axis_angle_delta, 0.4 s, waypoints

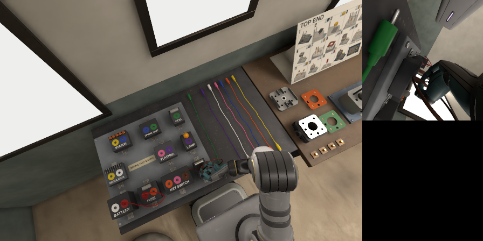R 367 53 66, 81 48 -33, -47 87 11, 0, tips 15 30 90, 15 47 92, 5 38 53. Base. Camera 282 130 901, 35 -11 -93, -45 -89 -6

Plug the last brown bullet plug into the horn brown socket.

position: 0.0 0.0 -1.7; rotation: -0.38 0.77 -0.51 0.3; thumb: 0.3 2.4 -1.8; index: 0.6 -2.4 -2.1; middle: 0.0 0.1 -0.1
base: 0.0 0.0 0.0
